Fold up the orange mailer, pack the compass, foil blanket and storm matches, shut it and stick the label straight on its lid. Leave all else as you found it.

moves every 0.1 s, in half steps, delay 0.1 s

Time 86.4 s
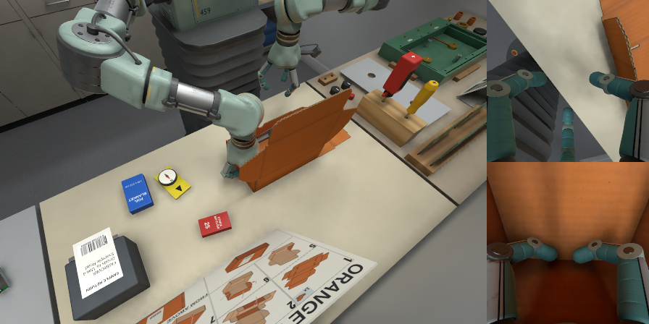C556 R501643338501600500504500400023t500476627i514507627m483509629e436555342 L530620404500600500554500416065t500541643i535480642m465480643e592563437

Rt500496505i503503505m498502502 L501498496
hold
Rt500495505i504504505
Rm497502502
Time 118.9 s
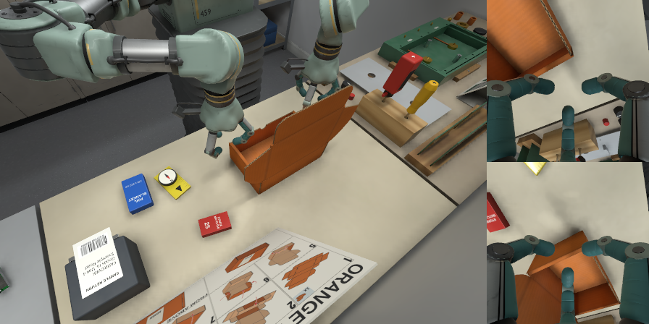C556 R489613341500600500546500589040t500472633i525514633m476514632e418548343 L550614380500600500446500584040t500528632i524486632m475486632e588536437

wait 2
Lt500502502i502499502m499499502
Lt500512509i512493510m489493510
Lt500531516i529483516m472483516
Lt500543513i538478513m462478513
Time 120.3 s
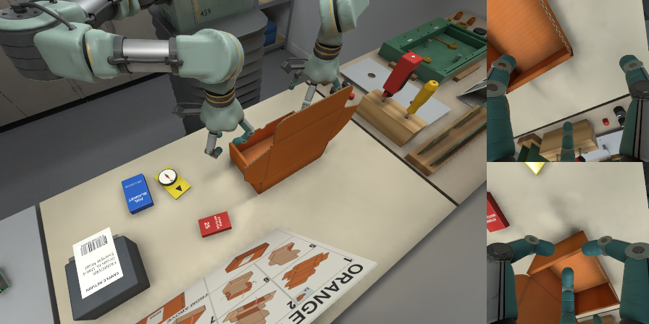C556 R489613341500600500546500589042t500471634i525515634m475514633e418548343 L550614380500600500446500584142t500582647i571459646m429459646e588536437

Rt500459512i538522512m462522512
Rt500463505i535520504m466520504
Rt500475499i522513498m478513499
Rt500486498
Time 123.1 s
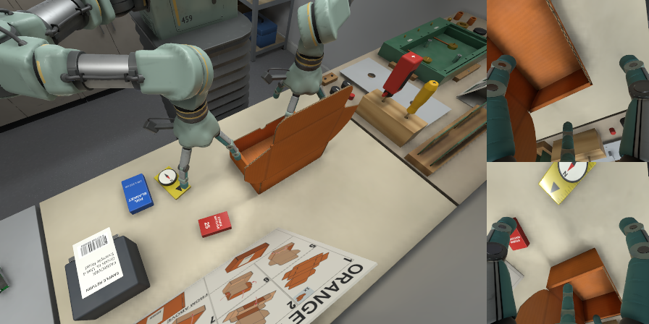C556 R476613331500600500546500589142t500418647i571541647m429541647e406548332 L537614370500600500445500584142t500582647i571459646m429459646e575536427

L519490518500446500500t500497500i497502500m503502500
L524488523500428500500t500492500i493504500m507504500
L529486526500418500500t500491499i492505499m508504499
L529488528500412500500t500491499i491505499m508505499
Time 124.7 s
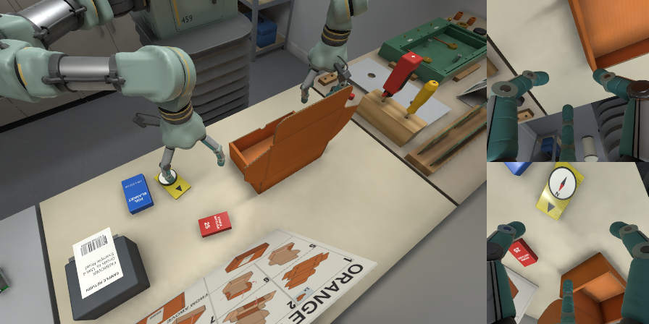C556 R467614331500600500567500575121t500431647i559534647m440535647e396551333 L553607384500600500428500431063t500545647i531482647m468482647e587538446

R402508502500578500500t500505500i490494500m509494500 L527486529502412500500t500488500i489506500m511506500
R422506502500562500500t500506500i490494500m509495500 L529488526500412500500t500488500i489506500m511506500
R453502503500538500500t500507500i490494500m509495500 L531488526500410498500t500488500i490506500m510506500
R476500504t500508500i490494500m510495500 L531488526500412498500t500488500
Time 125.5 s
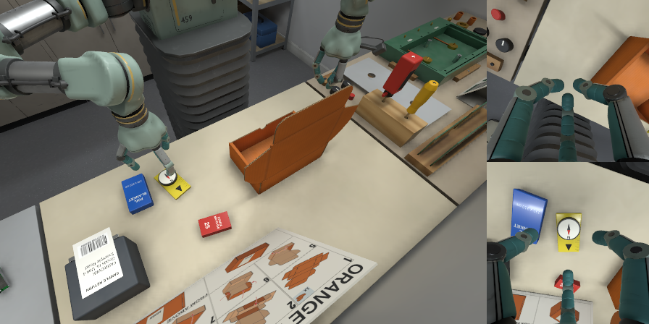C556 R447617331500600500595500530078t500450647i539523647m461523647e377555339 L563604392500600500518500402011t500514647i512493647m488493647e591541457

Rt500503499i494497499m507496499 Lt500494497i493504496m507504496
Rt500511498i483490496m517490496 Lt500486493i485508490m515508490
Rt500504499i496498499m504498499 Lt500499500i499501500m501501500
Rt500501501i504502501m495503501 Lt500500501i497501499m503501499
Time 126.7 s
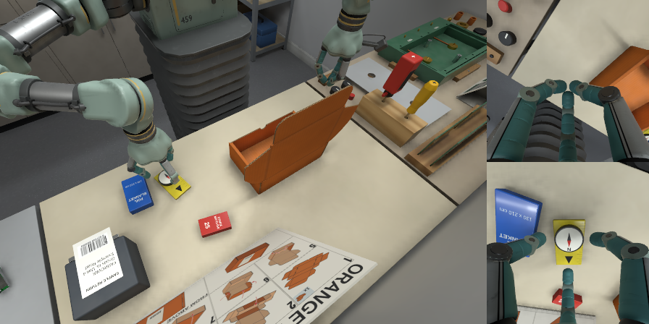C556 R447630331500600500595500530068t500458647i536521647m464521647e377562339 L563604392500600500523500403006t500511647i509495647m491495647e592541457

R500534502e510512498
hold
R499504502
hold
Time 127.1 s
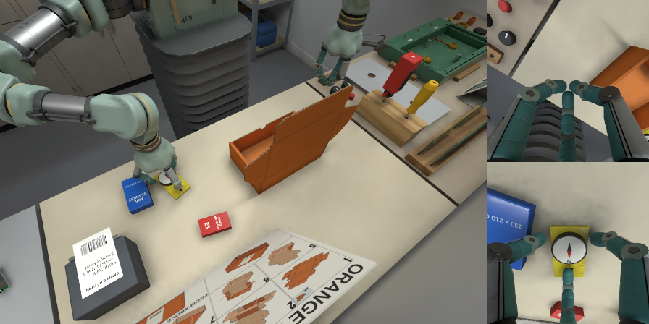C556 R447637331501600500595500530068t500458647i536521647m464521646e378564339 L563603392500600500523500403006t500511647i509495647m491495647e592540457

hold
Rm499501501
Rt500505500i496497500m504498501
hold
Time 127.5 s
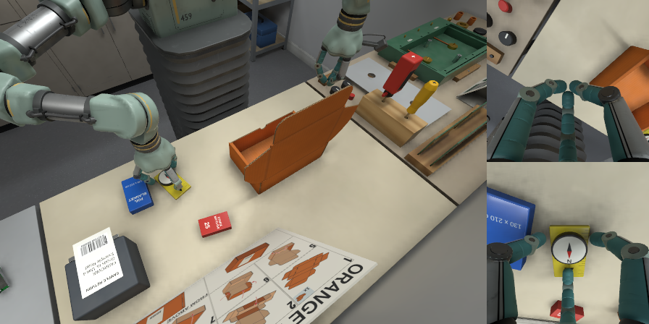C556 R447637331501600499595499530066t500459647i536521647m465521646e378565339 L563604393500600500523500403006t500511647i509495647m491495647e592540457

Rt500505500i496497500
Rt500505500i496497500m504497500
Rt500505500i495498500m504497500
Rt500505500i499500500
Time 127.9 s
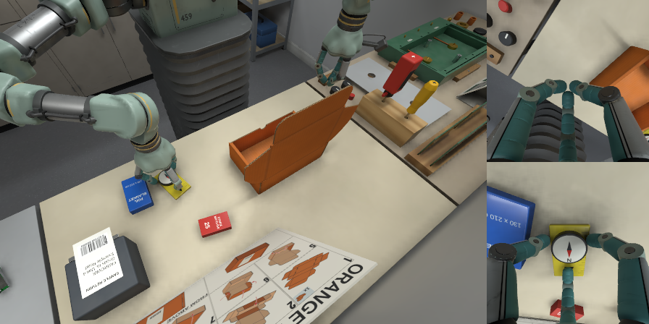C556 R448637330501600499595499530058t500465647i532518647m466519647e378565339 L563604393500600500523500403006t500511647i509495647m491495647e592540457

Rt500505500m504498500
Rt500501500i501500500m504498500
hold
Rt500499500m504498501
hold
Rm504498501
Rm504498500
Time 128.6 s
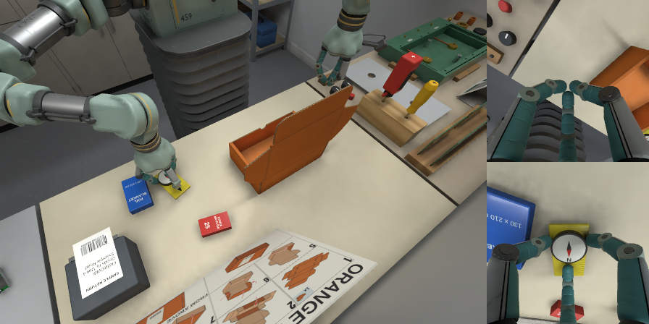C556 R447637330501600499595499530053t500466647i532518647m472516647e378565339 L563604393500600500523500403006t500511647i509495647m491495647e592540457

Rm504497500
Rm504497500
hold
Rm504498501
hold
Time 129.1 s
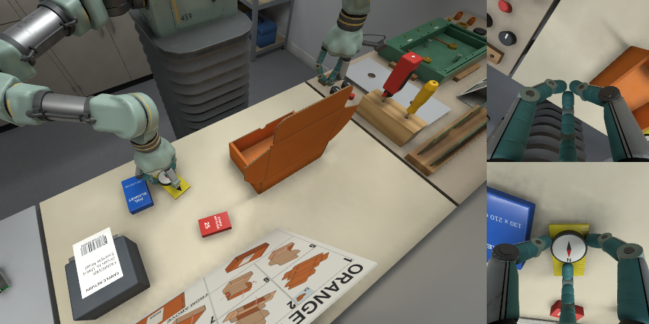C556 R447637330501600499595499530049t500466647i532518647m476514646e378565339 L563604393500600500523500403006t500511647i509495647m491495647e592540457

Rm504498501
Rm501499500
Rt500505499i495497499m504498499
Rt500508497i490495497m508496496
Rt500511497i487493496m511494496
hold
R497496505i488492496
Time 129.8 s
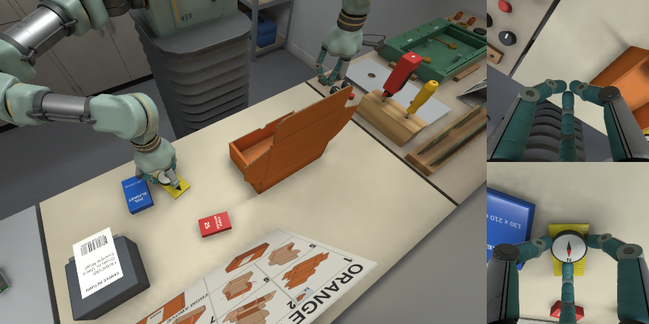C556 R447637330501600499595499530046t500468646i531519647m478512646e378565339 L563604392500600500523500403006t500511647i509495647m491495647e592540457

R497486505i488491496
R499472504t500509497
R499452502
R500434502
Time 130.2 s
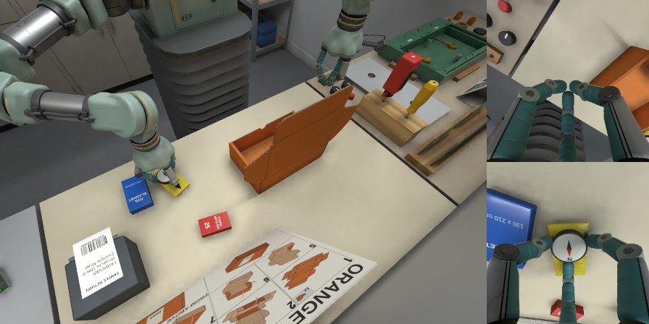C556 R447635331501600500595500530045t500468647i531518647m479513646e378564339 L563604392500600500523500403006t500511647i509495647m491495647e592540457

R500418502
R500408502
R500402502
R499418502
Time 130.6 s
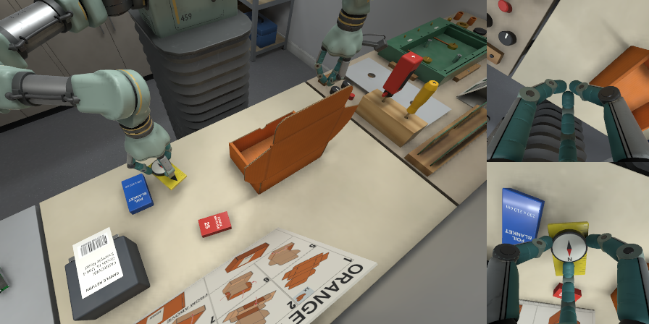C556 R447622331501600500595500530045t500468646i531518647m479513646e377559339 L563604392500600500523500403006t500511647i509495647m491495647e592540457

R499446504
hold
hold
hold
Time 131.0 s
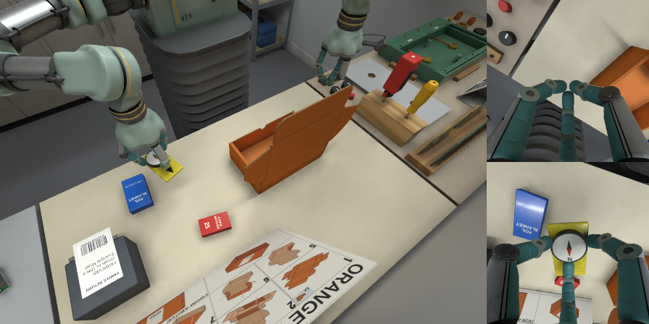C556 R447614331500600500595500530045t500468646i531518647m479513646e377554339 L563604392500600500523500403006t500511647i509495647m491495647e592540457

hold
Rm508494497
hold
R498498500
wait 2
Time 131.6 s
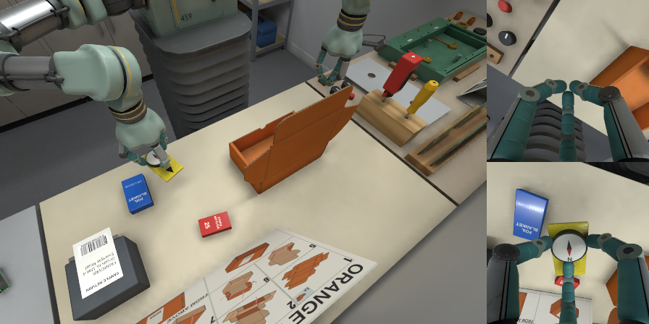C556 R447614331500600500595500530045t500468646i531518647m479513646e377554339 L563604392500600500523500403006t500511647i509495647m491495647e592540457

hold
hold
R521498510500502500500
R545498518500504500500
R581498528500508500500
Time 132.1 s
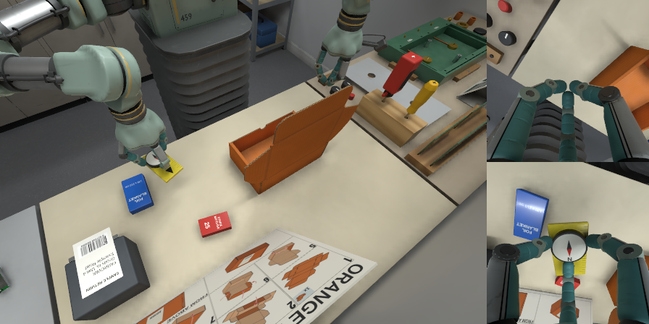C556 R448614331500600500595500530045t500468646i531518647m479513646e379554338 L563604392500600500523500403006t500511647i509495647m491495647e592540457

R605496537500510500500
R623496541500510500500
R630496546500510500500m507493496
R632498547500512500500
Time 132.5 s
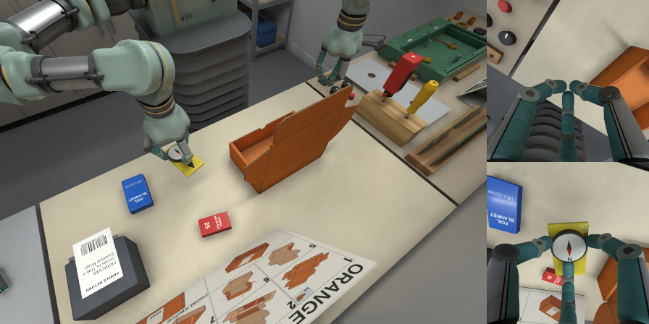C556 R462614335500600500597500525045t500468646i531518647m479513646e392555334 L563604392500600500523500403006t500511647i509495647m491495647e592540457

R632496545500512500500
R632496545500512498500
R630496546500512498500
R630498546500512498500
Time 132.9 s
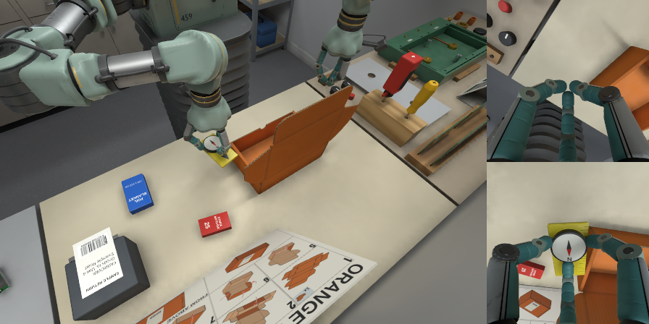C556 R484614342500600500598500519045t500468646i531518647m479512646e415556331 L563604392500600500523500403006t500511647i509495647m491495647e592540457

R630498546500510500500
R630498546500510500500
R629498544500510498500
R623502543500512498500
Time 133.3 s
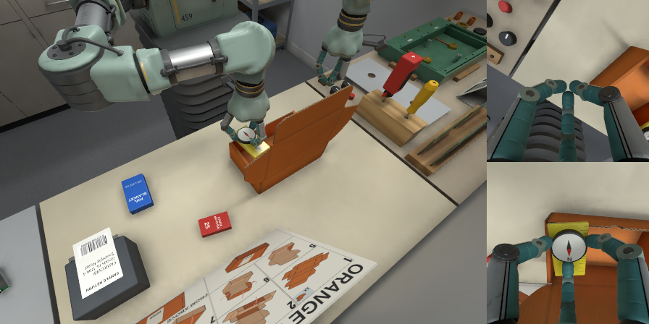C556 R506614350499600500599501513045t500468646i531518647m479512646e437557334 L563604393500600500523500403006t500511647i509495647m491495647e592540457

R616510541500510498500
R596528535500508498500
R574548528498506499500i488490496m507495497
R545560516
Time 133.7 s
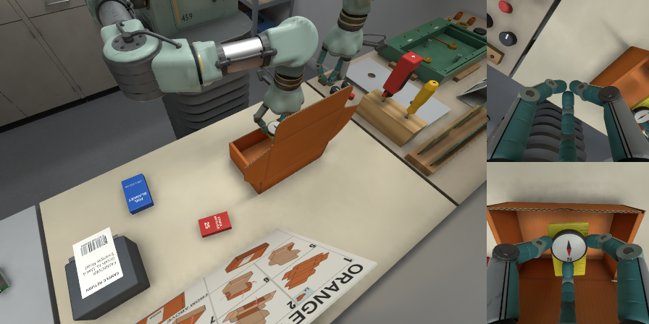C556 R526616356500600500600500507045t500468646i531518647m479512646e457558342 L563604393500600500523500403006t500511647i509495647m491495647e592540457

R520562508
R505560503500502498500
R499558502
R496552501
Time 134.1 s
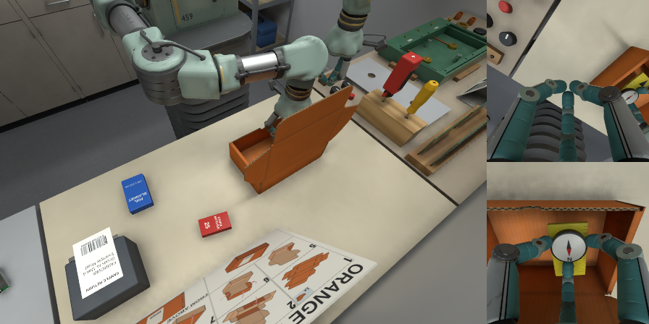C556 R532628358500600500600500505045t500468646i531518647m479512646e462566345 L563604393500600500523500403006t500511647i509495647m491495647e592540457

R496544501
R498534500
R498524500
R496514501
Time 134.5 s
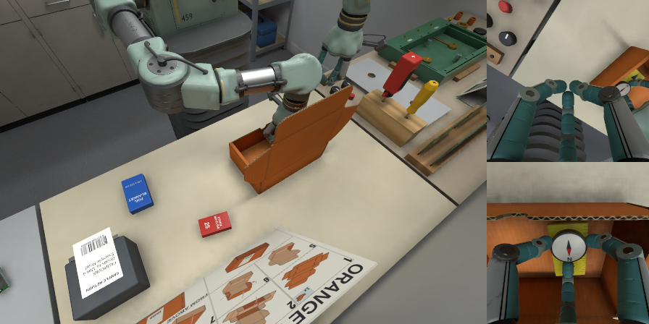C556 R532635358500600500600500505045t500468646i531518647m479512646e462571346 L563604393500600500523500403006t500511647i509495647m491495647e592540457

R496506501t500507498i491493497m505496498
Rt500503499i497498499m502499499
Rt500499500i501500500m499501500
Rt500498500i502501500m498501500
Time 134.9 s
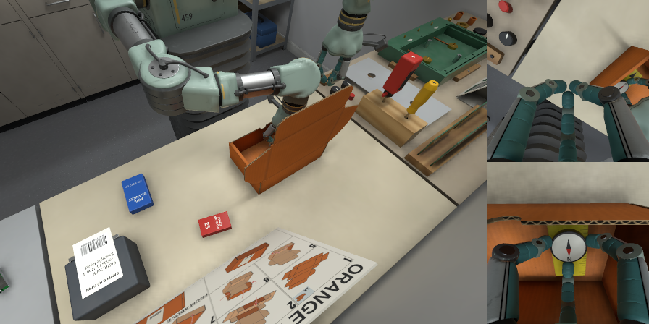C556 R532636358501600500600500505048t500466647i532518647m479513645e462572346 L563604393500600500523500403006t500511647i509495647m491495647e592540457

Rt500497500i503502500m497502500
Rt500496500i503502500m496502501
Rm495502501
Rt500499500i499500500m495503501
R496496501i498499500m494503502
R498486500
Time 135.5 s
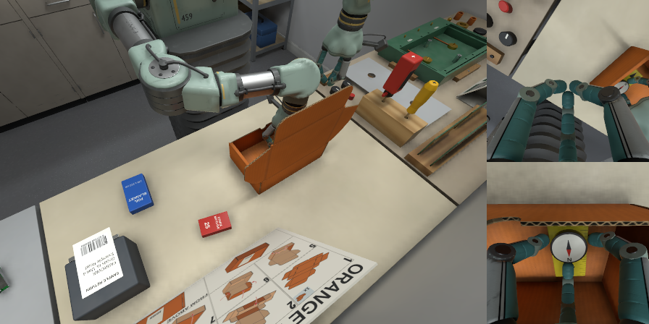C556 R532636358500600500600500505054t500463647i534520647m477514645e462572346 L563604393500600500523500403006t500511647i509495647m491495647e592540457

R498472500m495503502
R498450500
R497432503m495503500
R496422501i499500500
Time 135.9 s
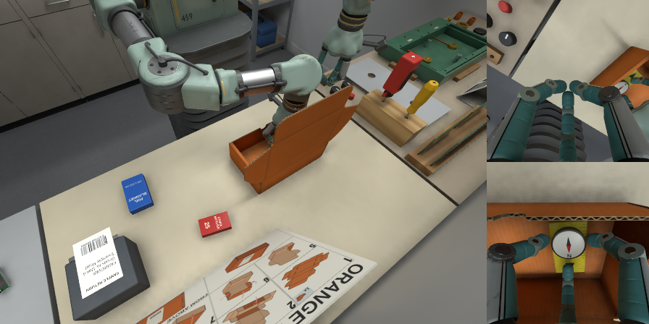C556 R532632358500600500600500505056t500463647i533519647m472517647e462568345 L563604393500600500523500403006t500511647i509495647m491495647e592540457

R496420501
R489426498500498500500
R480436494500492500500t500498500i501501500m498501500
R449450483500480500500
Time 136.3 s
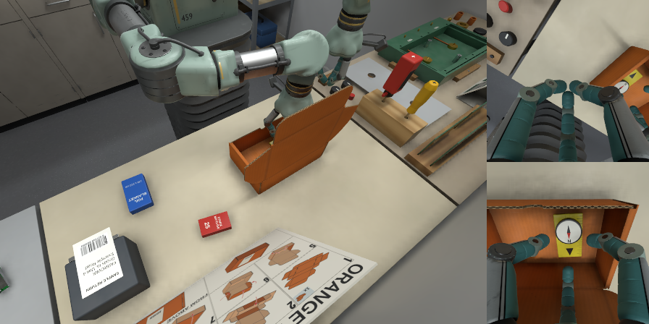C556 R531620358500600499600500505059t500463647i532519647m468519647e461560344 L563604393500600500523500403006t500511647i509495647m491495647e592540457

R417466470500468500500t500496500i503502500m497502500
R388480460500458500500m497501500
R372492454502452501500t500496500i503502500m497502500
R365496449500448502500i503501500m497501500
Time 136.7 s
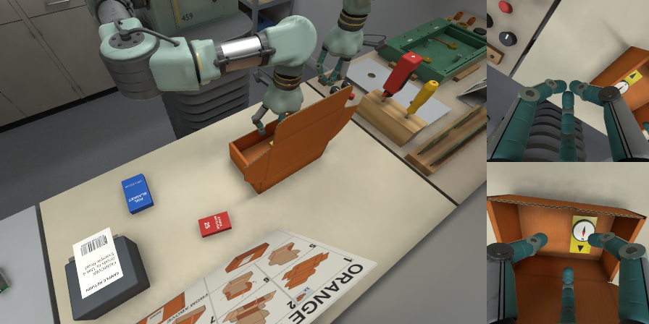C556 R519615353501600499597500523065t500459647i535520647m465520647e447556337 L563604393500600500523500403006t500511647i509495647m491495647e592540457

R361500450500446502500t500496500i504502500m496502500
R361502450500444500500
R361502450500444500500t500497500i503502500m497502500
R361502450500446502500t500497500i503502500m497502500
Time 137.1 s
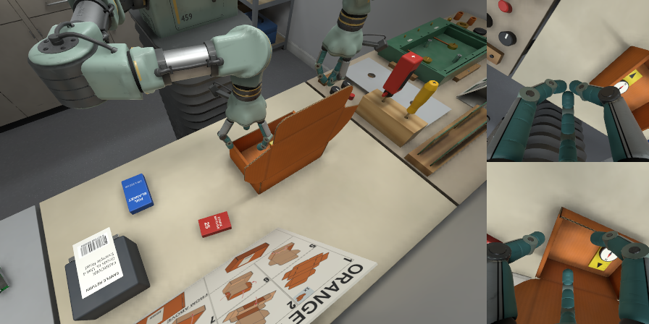C556 R497615344501600500586500552073t500455647i538522647m462522647e424554332 L563604393500600500523500403006t500511647i509495647m491495647e592540457

R361502450500446502500t500496500i504502500m497502500
R361500450500446502500m497502500
R361500450500444500500t500496500i503502500m497502500
R363500450500444500500i503502500m497502500
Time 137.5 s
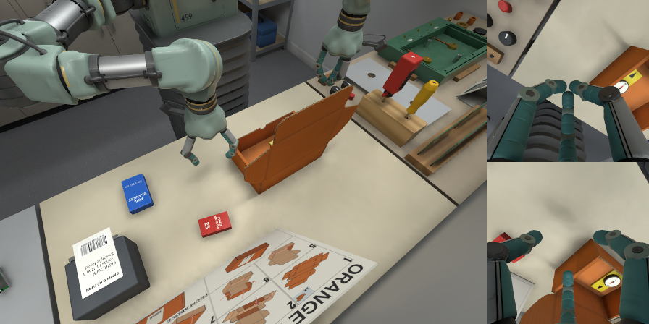C556 R474615336500600500566500575080t500451647i542524647m458524647e401552332 L563604392500600500523500403006t500511647i509495647m491495647e592540457

R363502450500444500500t500496500i503502500m496502500
R363502450500446502500t500497500i503502500
R363502452500446502500t500496500i503502500m496502500e387490543
R363500452500444500500t500497500i503502500
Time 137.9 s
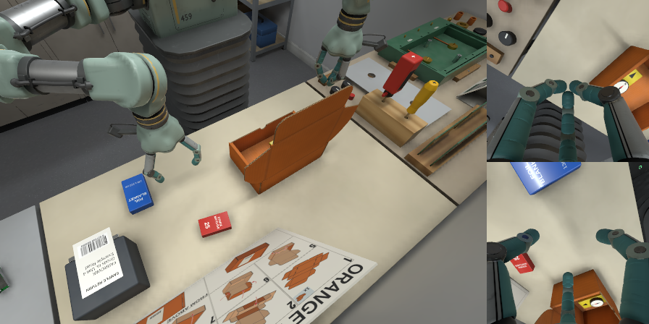C556 R454616328501600500543500590088t500448647i545526647m455526647e384551336 L563604392500600500523500403006t500511647i509495647m491495647e592540457

R366500453500446500500t500497500i503502500m497502500
R384500459500452500500
R408500468498462500500
R444498480
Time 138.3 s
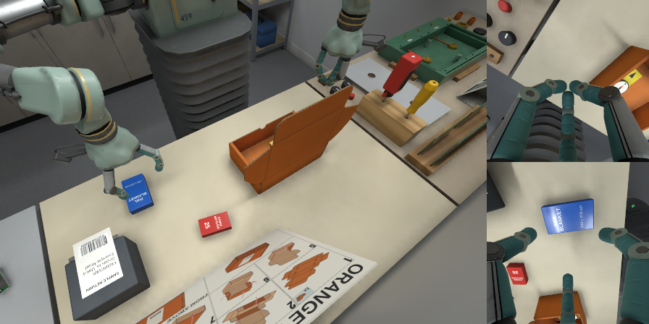C556 R431617320501600500512499599095t500444647i548528647m452528647e364551346 L563604392500600500523500403006t500511647i509495647m491495647e592540457

R473498492499488502500
hold
hold
R501496504500500500500
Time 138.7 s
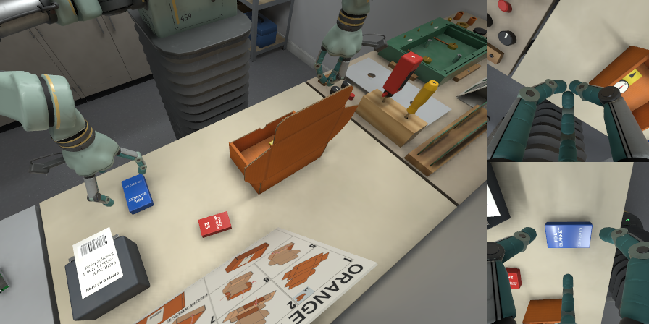C556 R426617317500600500505500600096t500444647i548528647m452528647e362551348 L563604392500600500523500403006t500511647i509495647m491495647e592540457

hold
R499506502
R499522502
R500548502
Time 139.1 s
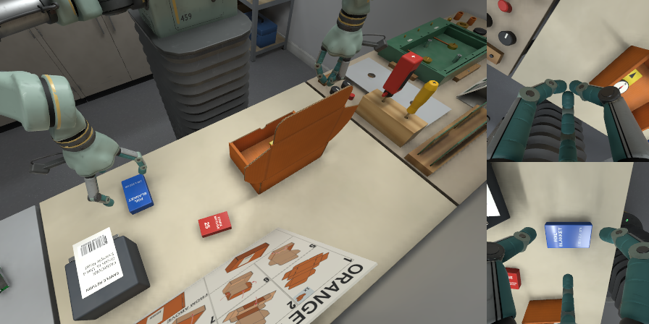C556 R426618317500600500504500600096t500444647i548528647m452528647e362552348 L563604392500600500523500403006t500511647i509495647m491495647e592540457

R500572502
R500584502
R500582502
R500570502
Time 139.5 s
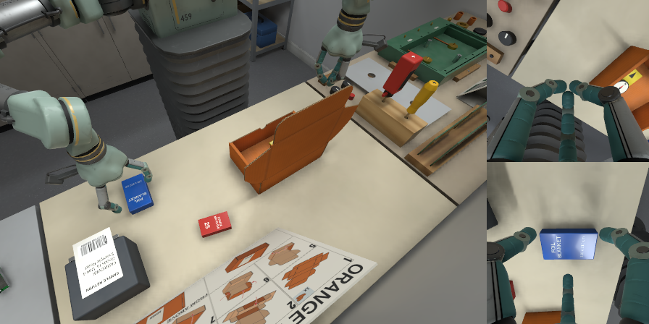C556 R426631317500600500505500600096t500444647i548528647m452528647e363556347 L563604392500600500523500403006t500511647i509495647m491495647e592540457

R499554504
R499534504
R501518504
hold
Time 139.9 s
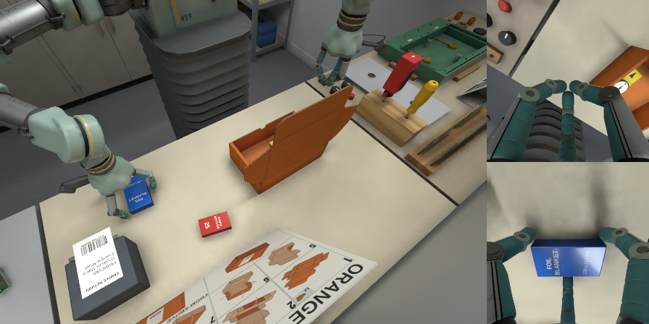C556 R426638318500600500505500600096t500444647i548528647m452528647e364559346 L563604392500600500523500403006t500511647i509495647m491495647e592540457

R500500502
hold
Rt500505500i497498500m503498500
Rt500506500i496497500m504498500
Rm504498500
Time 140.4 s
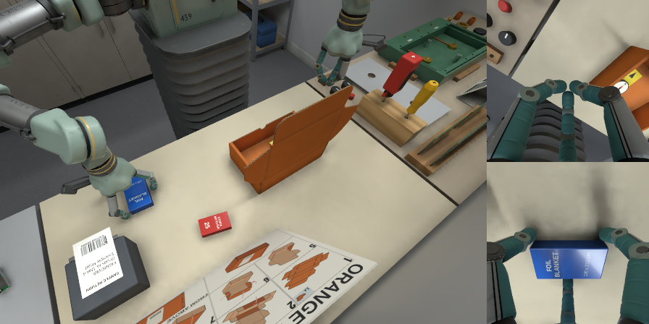C556 R426639317500600500505500600090t500448647i546527647m454527647e364559346 L563604392500600500523500403006t500511647i509495647m491495647e592540457

Rt500504500i496497500m504498500
Rt500504500i496498500m504497500
Rt500504500i496498500m504497500
Rt500505500i496498500m504497500
Rt500505500i496498500m501500500
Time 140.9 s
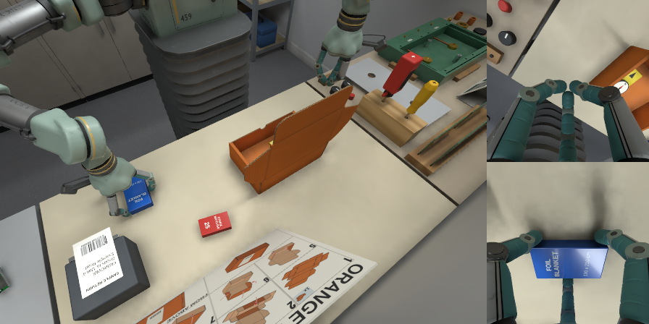C556 R426639317500600500505500600081t500453647i542524647m458525647e364559346 L563604392500600500523500403006t500511647i509495647m491495647e592540457

Rt500499500i496498500
Rt500498500i496498500
Ri495498500m500499500
Ri495498500
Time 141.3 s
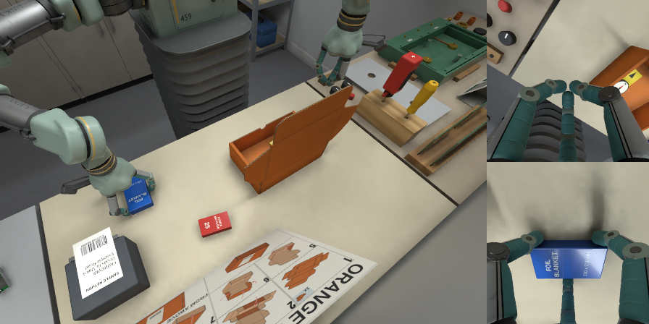C556 R426639317500600500505500600078t500453647i539522647m457525647e364559346 L563604392500600500523500403006t500511647i509495647m491495647e592540457

Rt500501500i499500500m501500500
Rt500505499i495498499m506497499
Rt500508499i491495498m511495499
Rt500509498i489494497m513493498
R500494502
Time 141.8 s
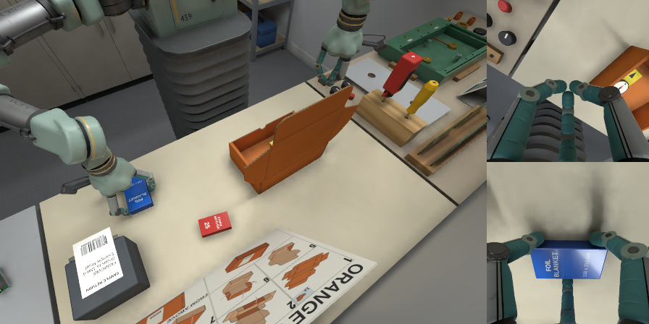C556 R426639317500600500505500600072t500457646i535519646m458524647e364559346 L563604392500600500523500403006t500511647i509495647m491495647e592540457

R500486502t500506499
R500474502t500504500i492499499m513493498
R500456502
R500442502i492500499e499474502
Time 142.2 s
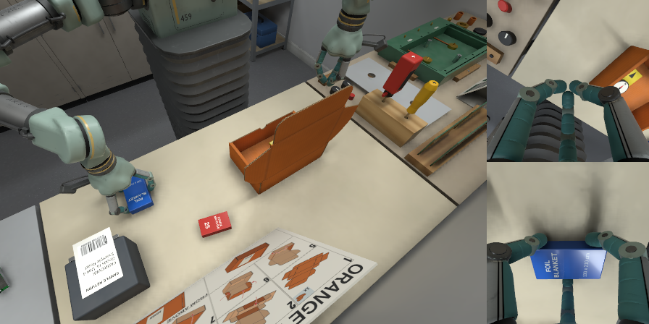C556 R426637317500600500504500600068t500459646i533516645m458524647e364558346 L563604392500600500523500403006t500511647i509495647m491495647e592540457

R501424504
R499410504i492501499
R501402504
R499404502
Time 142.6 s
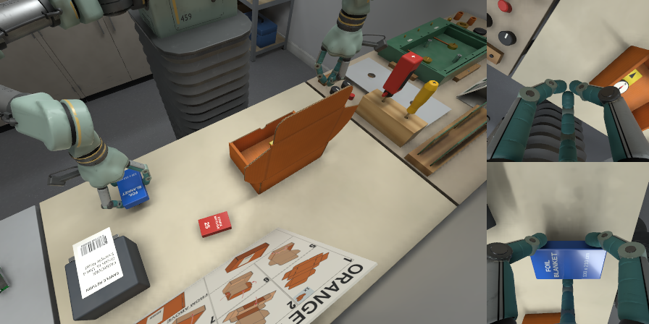C556 R426625317500600500505500600068t500459646i533516646m458524647e362553347 L563604392500600500523500403006t500511647i509495647m491495647e592540457

R500430502
R500460502
hold
hold
